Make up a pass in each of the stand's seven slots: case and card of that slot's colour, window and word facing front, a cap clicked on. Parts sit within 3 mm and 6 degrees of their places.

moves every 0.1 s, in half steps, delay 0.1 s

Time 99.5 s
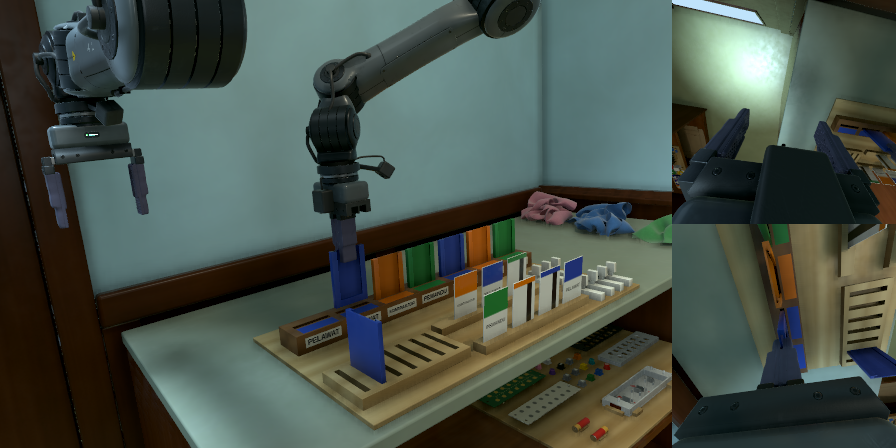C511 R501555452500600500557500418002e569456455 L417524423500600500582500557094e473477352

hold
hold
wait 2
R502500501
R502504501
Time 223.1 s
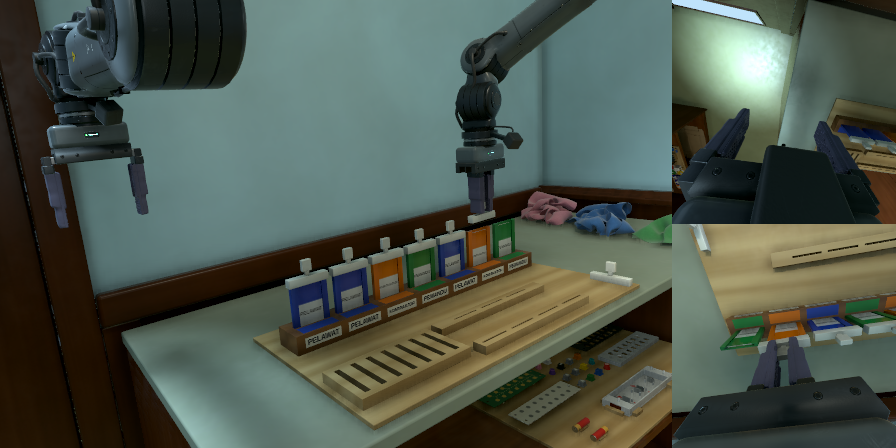C511 R571549498500600500419500441016e626440464 L417524423500600500582500557094e473477352

R497514503
R500514500500500500500
R500510500
R500506500
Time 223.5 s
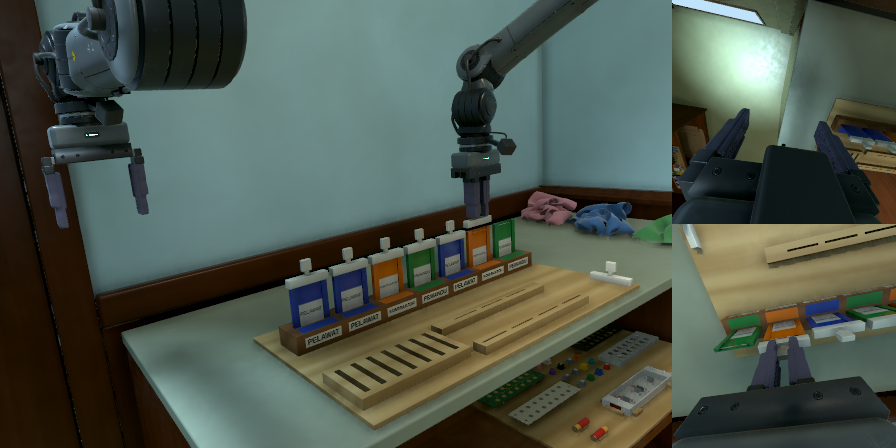C511 R570551499500600500418500443016e623442465 L417524423500600500582500557094e473477352

hold
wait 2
R500502500
R501506498
R501510498
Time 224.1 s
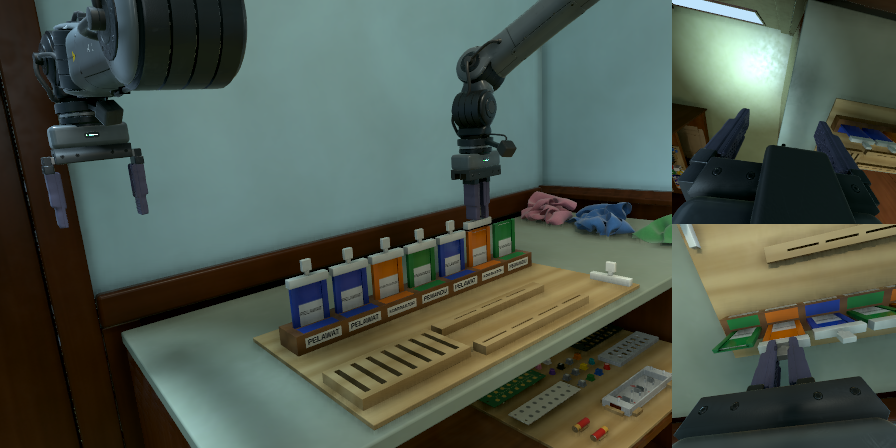C511 R570552499500600500418500443016e622443464 L417524423500600500582500557094e473477352

R500514500
R500516500
R500516500
R500510500
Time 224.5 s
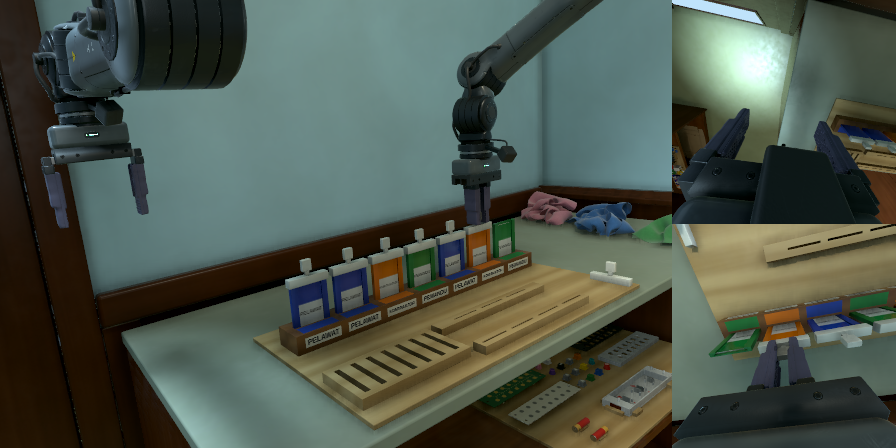C511 R570555499500600500418500443016e621444464 L417524423500600500582500557094e473477352

R501506498
R501496498
R501486498
R500484500
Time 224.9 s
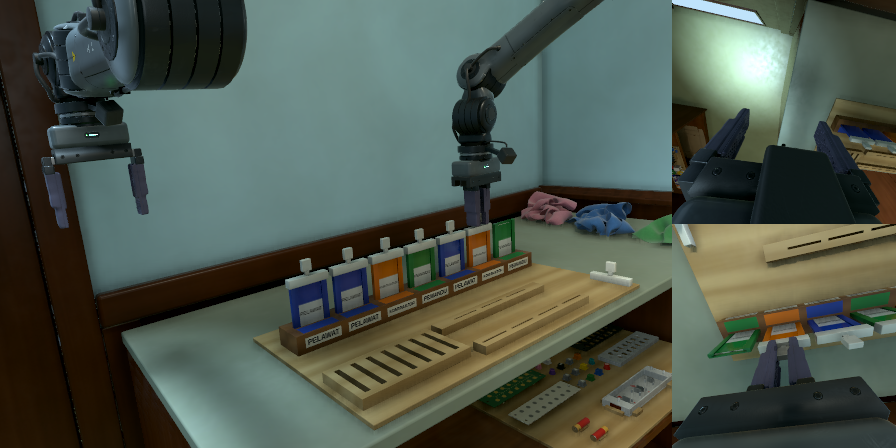C511 R570555499500600500418500443016e621444464 L417524423500600500582500557094e473477352

Re500490506
R500498500
hold
hold
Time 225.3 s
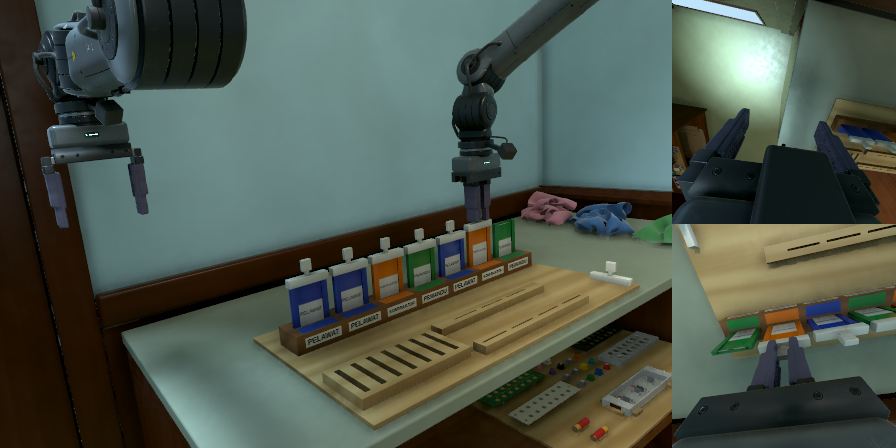C511 R570553499500600500418500443016e622442465 L417524423500600500582500557094e473477352

R500498500
hold
R500500500
R500506500
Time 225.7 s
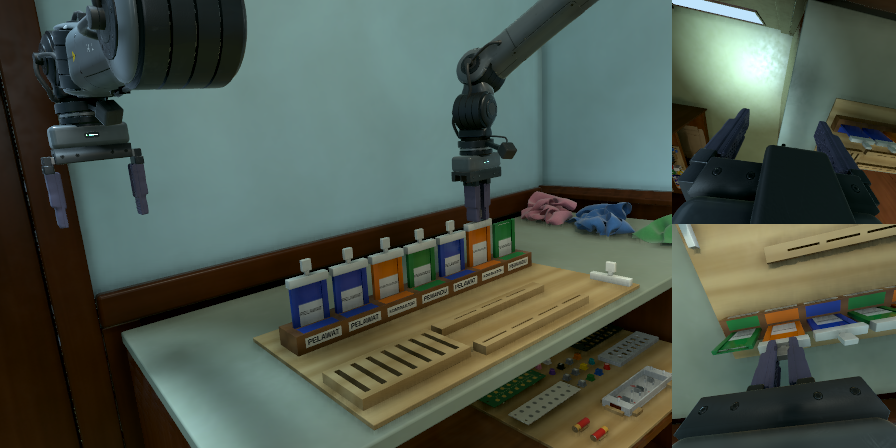C511 R570553499500600500418500443016e622442465 L417524423500600500582500557094e473477352

R500512500
R498510499
R500506500500500500514
R500504500500500500512
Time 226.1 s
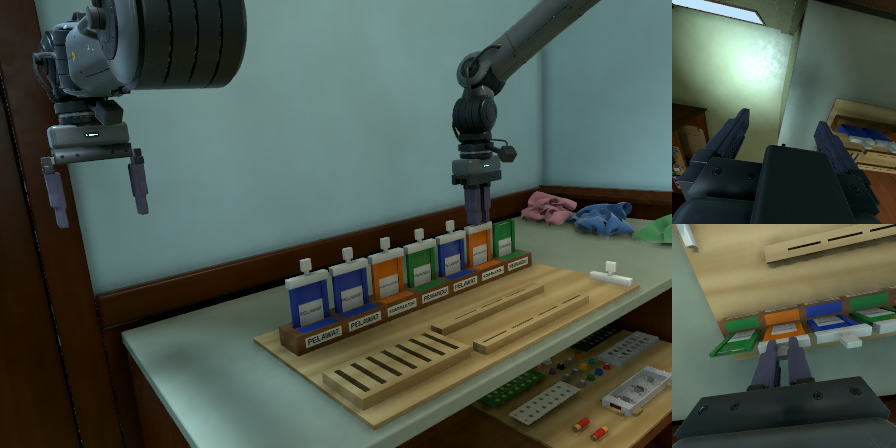C511 R570555499500600500418500443016e621443464 L417524423500600500582500557094e473477352

hold
hold
hold
hold
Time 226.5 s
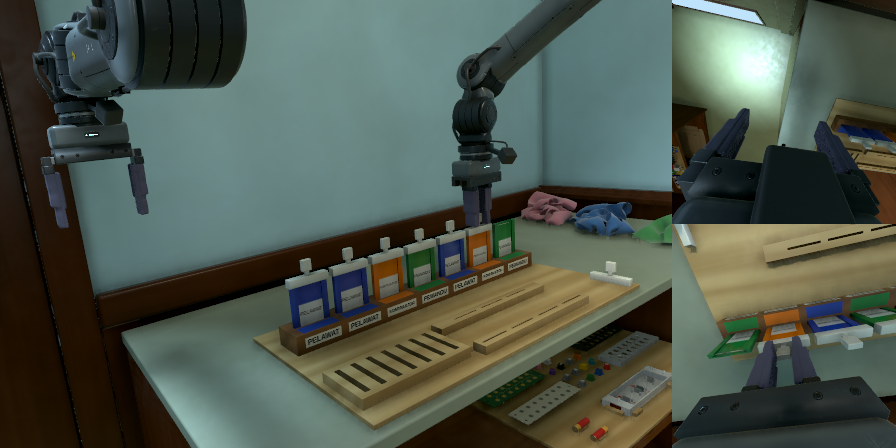C511 R570555499500600500418500443030e621443464 L417524423500600500582500557094e473477352

hold
hold
R500482500
R502464501
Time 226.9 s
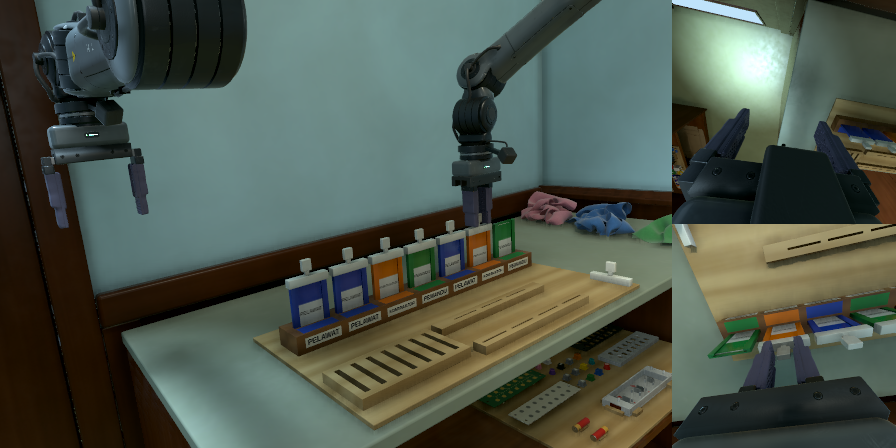C511 R570555498500600500418500443028e621443464 L417524423500600500582500557094e473477352

R503454503
R508456496500496500500
R530476486500480500500
R559502477500460500500
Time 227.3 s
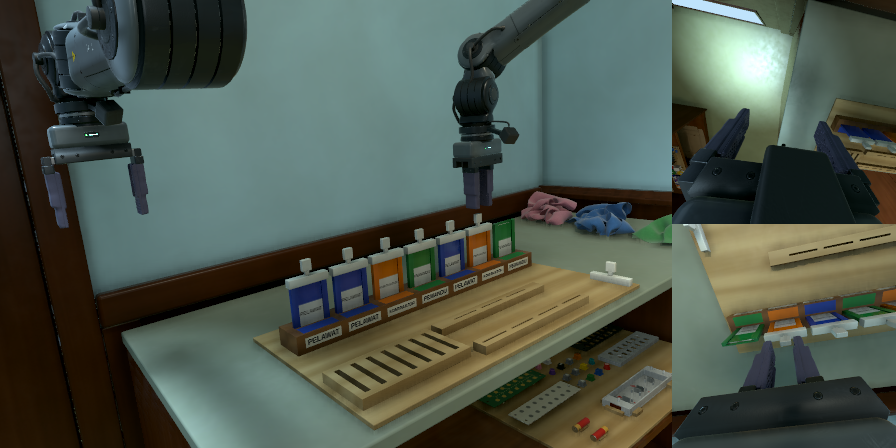C511 R571545498499600501420500440028e626439465 L417524423500600500582500557094e473477352

R585524465498438499500
R600538459500420500500
R606544459500412500500
R609546458500410500500
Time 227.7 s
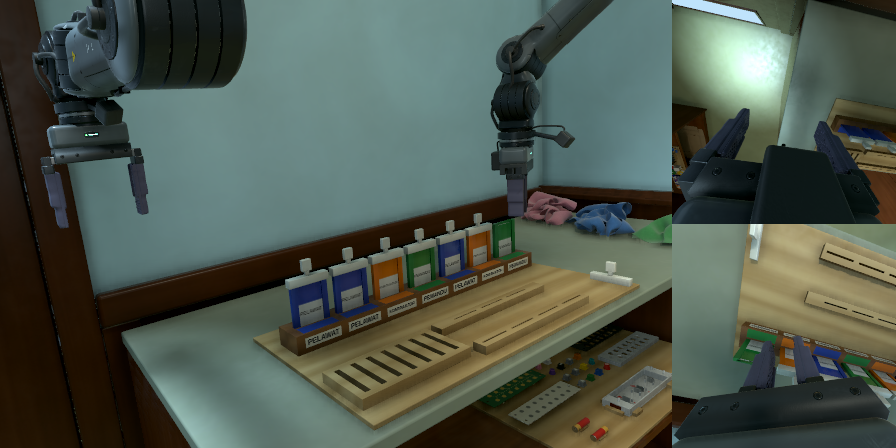C511 R591551490500600500460500408028e637434461 L417524423500600500582500557094e473477352

R604546457500410500500
R604546457500410500500
R598546462500416500500
R585544467500428500500
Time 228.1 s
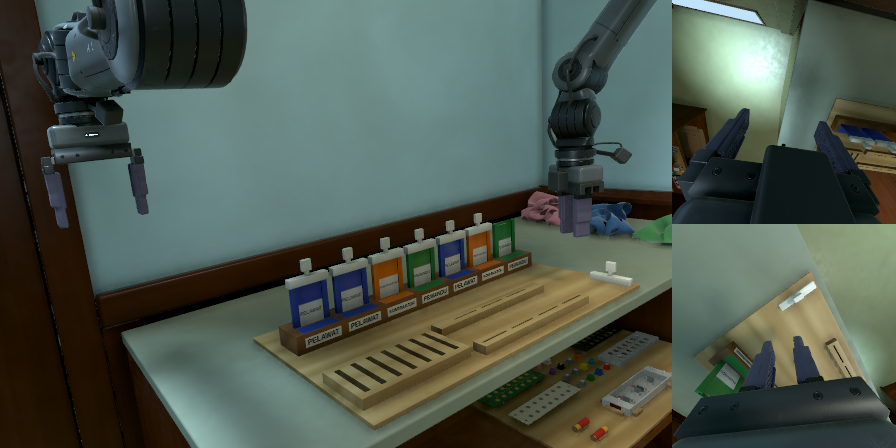C511 R614562481500600500527500404028e646429457 L417524423500600500582500557094e473477352

R559538477500450500500
R536530486502472501500e496508499
R515522495502488501500
R503516500
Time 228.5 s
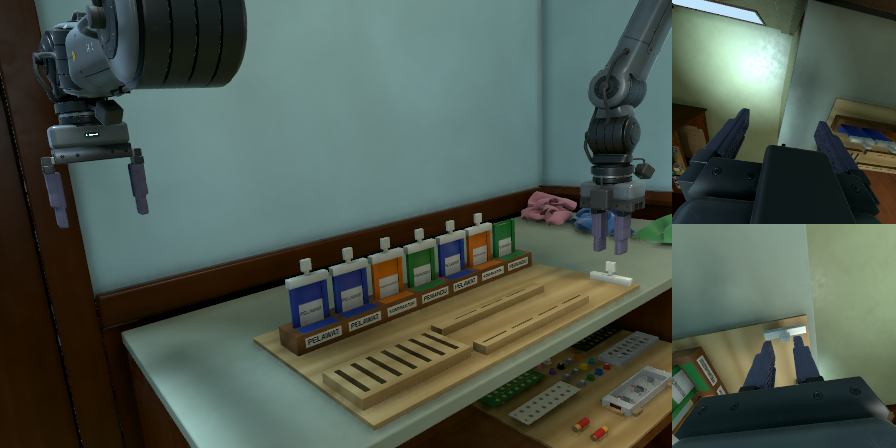C511 R626570477500600500557500418028e648430455 L417524423500600500582500557094e473476352

R500512497
R500508500
hold
hold
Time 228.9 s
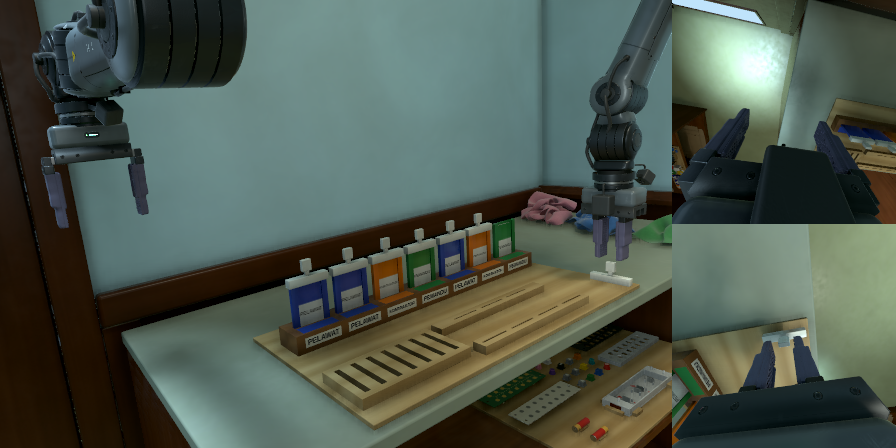C511 R626572477500600500557500418028e646433455 L417524423500600500582500557094e473476352

R500500500
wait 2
R500510500
R500520500
R498528499
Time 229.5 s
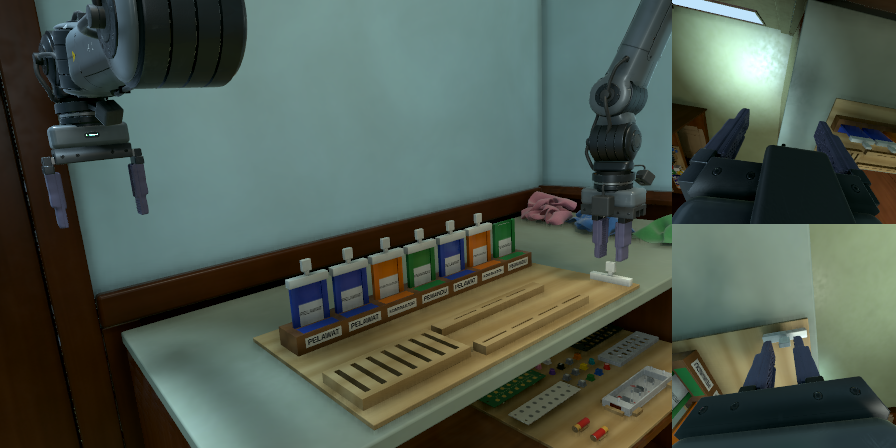C511 R626573477500600500557501418028e646433455 L417524423500600500582500557094e473476352

R500530500
R500524500
R500516500500500500472
hold
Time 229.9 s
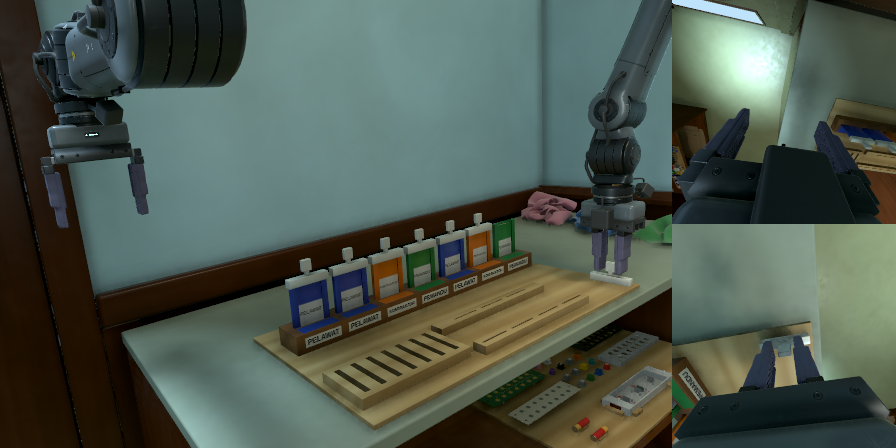C511 R626579477499600500557500418028e642439454 L417524423500600500582500557094e473476352

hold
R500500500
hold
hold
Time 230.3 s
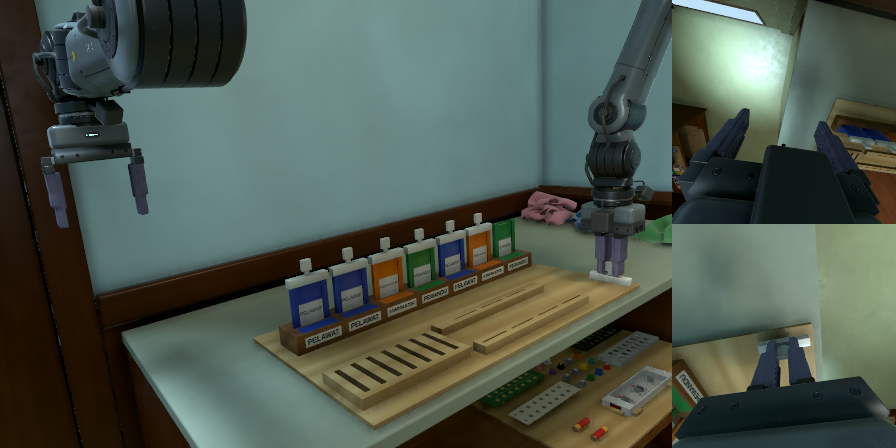C511 R626580477500600500557500418016e642439454 L417524423500600500582500557094e473476352

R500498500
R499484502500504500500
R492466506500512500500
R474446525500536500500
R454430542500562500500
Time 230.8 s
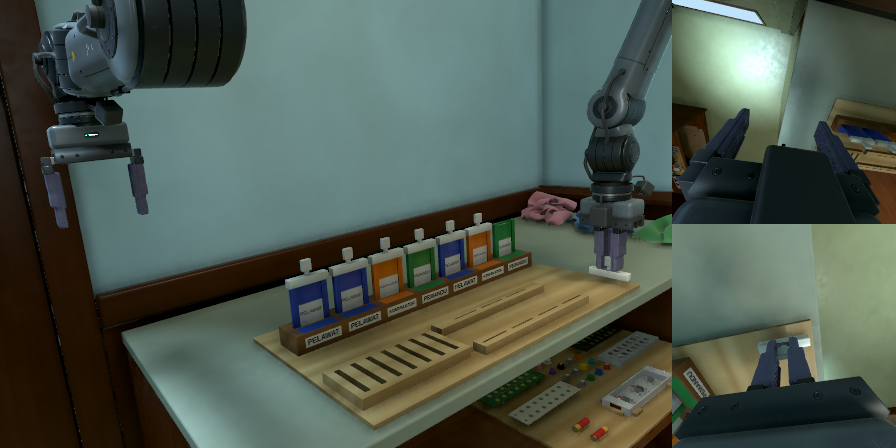C511 R625576477500600500554501416016e644436454 L417524423500600500582500557094e473476352

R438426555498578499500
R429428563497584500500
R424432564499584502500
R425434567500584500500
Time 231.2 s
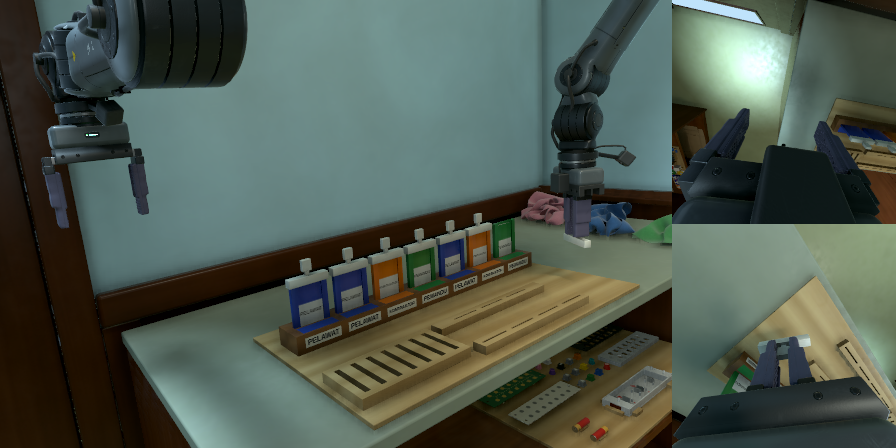C511 R612560488500600500501500400017e645430457 L417524423500600500582500557094e473476352

R422438567500586500500
R423446569500584500500e453510531
R430470561500572500500
R442494550500558500500
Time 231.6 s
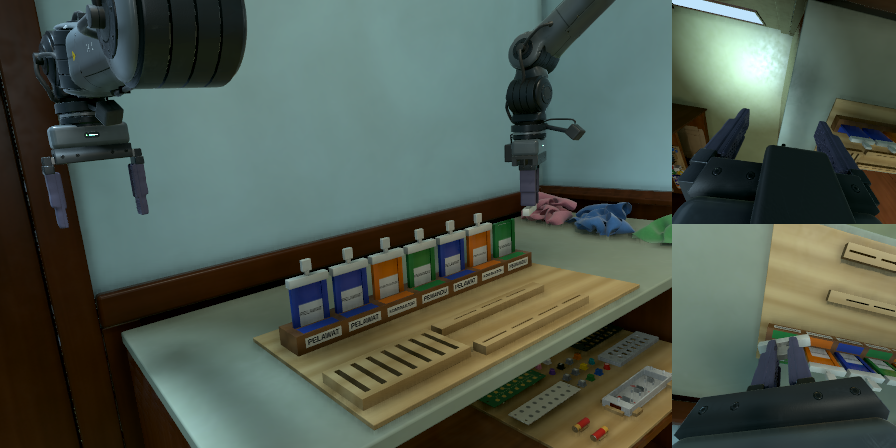C511 R596546503500600500440500420016e638431462 L417524423500600500582500557094e473476352

R465518528500538500500
R487532512500520500500
R496530505
R500520500
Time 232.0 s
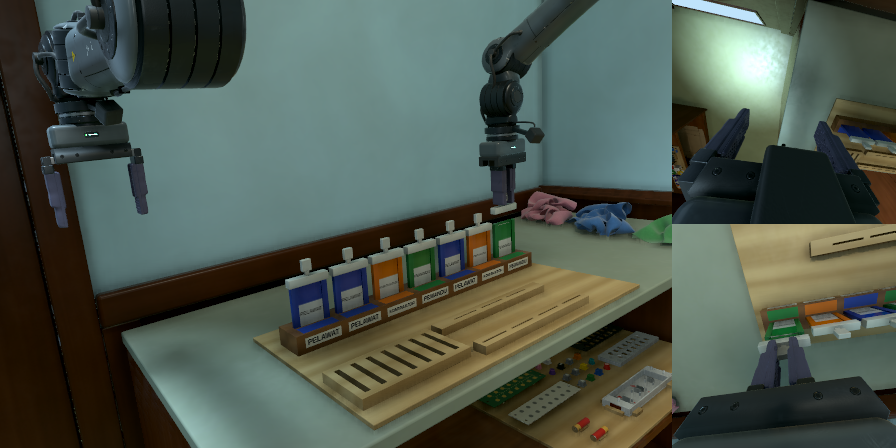C511 R587549511500600500418500442016e627437465 L417524423500600500582500557094e473477352

R500510500
R502506501
R500504500
hold
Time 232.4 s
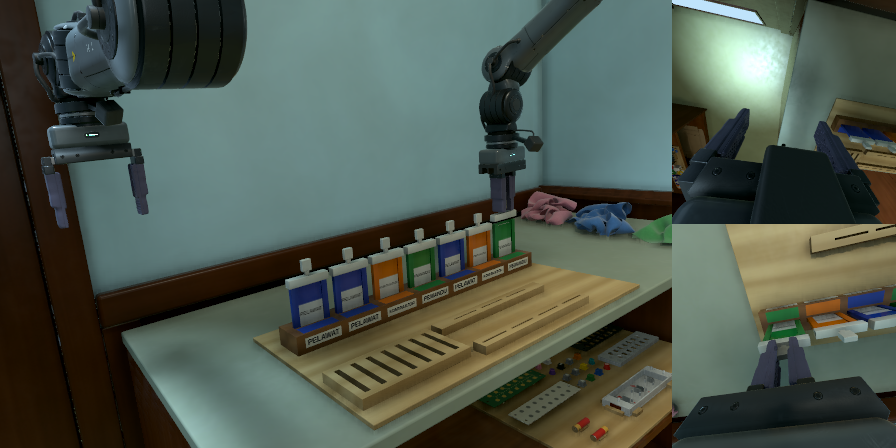C511 R587552511500600500418500443016e626439465 L417524423500600500582500557094e473477352

hold
hold
R501502498
R500504497
R500508497
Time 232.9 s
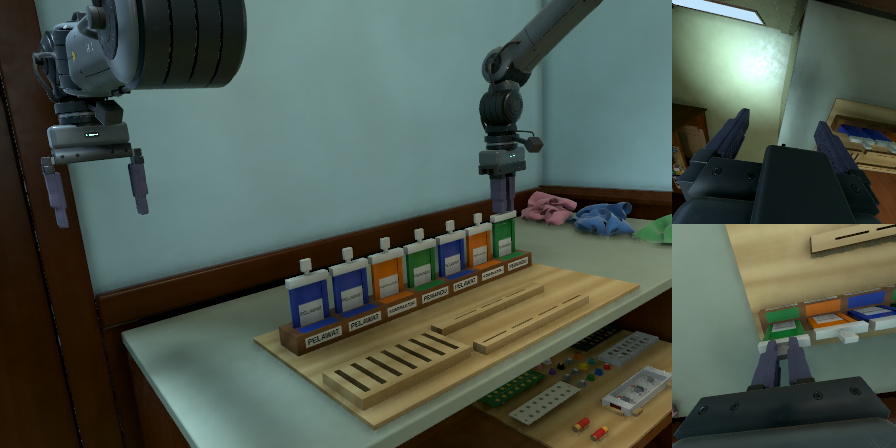C511 R587552511500600500418500443016e626439465 L417524423500600500582500557094e473477352

R500514500
R500516500
R500516500
hold
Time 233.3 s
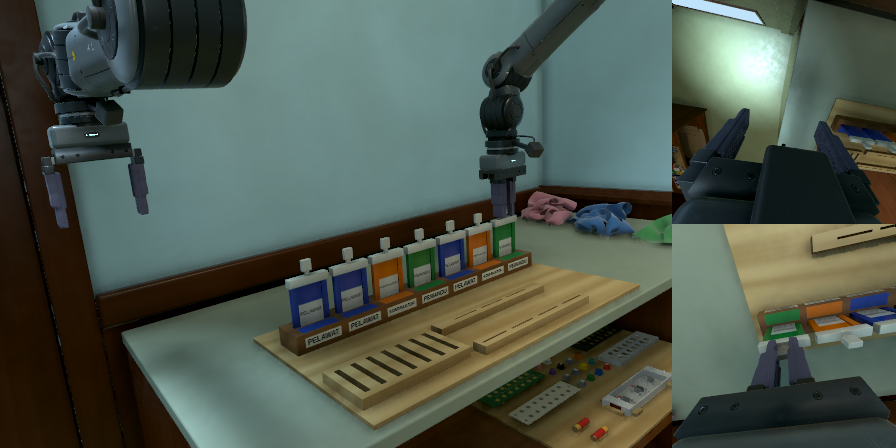C511 R587555511500600500418500443016e624441465 L417524423500600500582500557094e473477352

hold
R500496497
R500486497
R502484501
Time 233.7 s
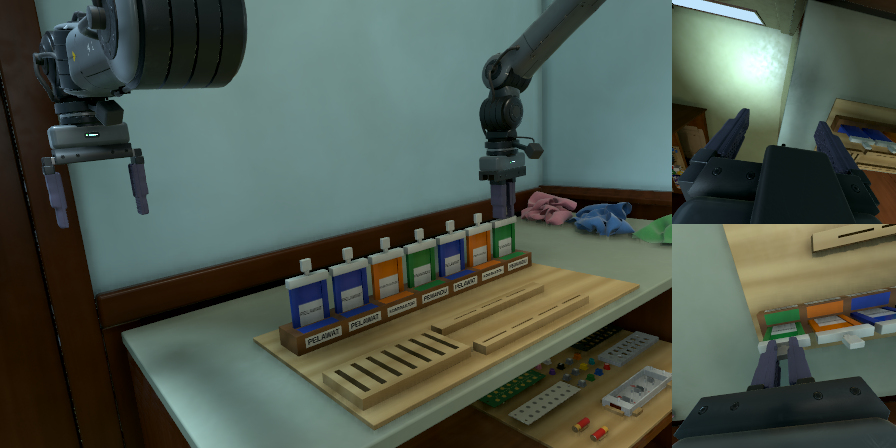C511 R587555510500600500418500442016e624441465 L417524423500600500582500557094e473477352

hold
hold
R498498499
hold
